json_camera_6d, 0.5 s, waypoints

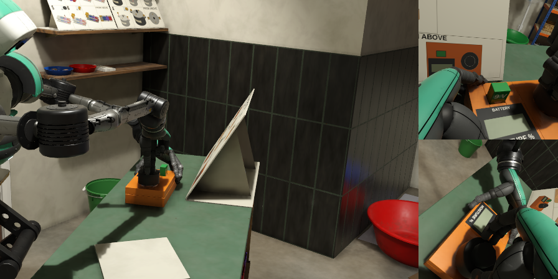R -168 73 1443, -5 96 26, -2 -26 96, 44, tips 15 17 125, 23 76 126, 6 76 126, -10 41 66, -21 39 59. L -153 106 1559, -13 82 -56, -99 -7 11, 96, tips 16 15 121, 21 -107 124, 4 -105 126, -12 -105 123, -28 -98 106. Base. Camera 572, 6 -96 -27
{"right": {"position": [-0.168, 0.073, 1.443], "rotation": [-0.998, -0.048, -0.030, -0.016, -0.264, 0.964], "gripper": 0.044, "thumb": [0.015, 0.017, 0.125], "index": [0.023, 0.076, 0.126], "middle": [0.006, 0.076, 0.126], "ring": [-0.010, 0.041, 0.066], "little": [-0.021, 0.039, 0.059]}, "left": {"position": [-0.153, 0.106, 1.559], "rotation": [-0.051, -0.573, -0.818, -0.991, -0.074, 0.113], "gripper": 0.096, "thumb": [0.016, 0.015, 0.121], "index": [0.021, -0.107, 0.124], "middle": [0.004, -0.105, 0.126], "ring": [-0.012, -0.105, 0.123], "little": [-0.028, -0.098, 0.106]}, "base": [0.000, 0.000, 0.000]}

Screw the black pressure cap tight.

{"right": {"position": [-0.167, 0.073, 1.444], "rotation": [-0.478, 0.206, -0.854, -0.877, -0.171, 0.450], "gripper": 0.044, "thumb": [0.015, 0.017, 0.125], "index": [0.023, 0.076, 0.126], "middle": [0.006, 0.076, 0.126], "ring": [-0.010, 0.041, 0.066], "little": [-0.021, 0.039, 0.059]}, "left": {"position": [-0.157, 0.108, 1.559], "rotation": [-0.045, -0.575, -0.817, -0.989, -0.092, 0.119], "gripper": 0.092, "thumb": [0.013, -0.001, 0.124], "index": [0.018, -0.086, 0.128], "middle": [0.005, -0.091, 0.127], "ring": [-0.011, -0.096, 0.124], "little": [-0.028, -0.100, 0.105]}, "base": [0.000, 0.000, 0.000]}
